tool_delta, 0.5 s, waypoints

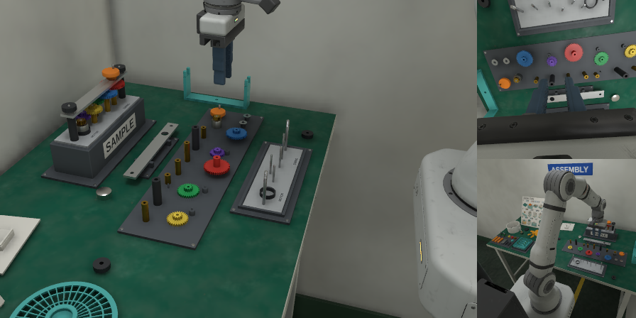R -18 379 881, 1 100 0, -31 1 -95, 24. Base. Camera 568, 2 54 84, 100 -3 0

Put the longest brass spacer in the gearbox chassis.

R477524508500500501500 B500500500
